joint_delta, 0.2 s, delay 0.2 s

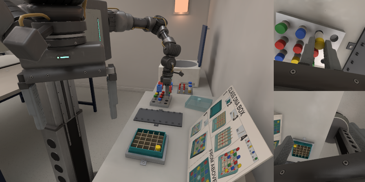R joints 145 59 -134 131 -77 23 -148, 381 -399 1240, 0 0 -100, -84 -55 0, 110. L joints 85 60 -122 112 -56 -16 -37, 392 412 939, 1 0 -100, 7 -100 0, 19. Torso joints 905. Base. Camera 567 -594 1391, -33 86 -39, 94 35 -3

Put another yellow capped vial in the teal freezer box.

R496500498496501497497500 L540417517601429489685494 T501 B500500500
